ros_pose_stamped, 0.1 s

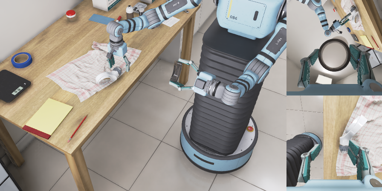R 384 -490 864, -1 1 -100, 8 -100 -2, 83. L 478 -124 1071, -10 -99 -4, 57 -2 -82, 85. Camera 1335 249 1946, -57 -36 -74, -51 86 -2
right_pose: {position: {x: 0.3844, y: -0.4895, z: 0.8640}, orientation: {x: -0.999, y: -0.039, z: 0.005, w: 0.007}}
right_gripper: {position: 0.0826}
left_pose: {position: {x: 0.4783, y: -0.1239, z: 1.0713}, orientation: {x: 0.251, y: 0.676, z: -0.670, w: 0.175}}
left_gripper: {position: 0.0846}

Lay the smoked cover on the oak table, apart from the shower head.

right_pose: {position: {x: 0.3966, y: -0.4361, z: 0.8627}, orientation: {x: -0.984, y: -0.122, z: -0.021, w: 0.128}}
right_gripper: {position: 0.0877}
left_pose: {position: {x: 0.4740, y: -0.1281, z: 1.0660}, orientation: {x: 0.253, y: 0.673, z: -0.676, w: 0.161}}
left_gripper: {position: 0.0754}
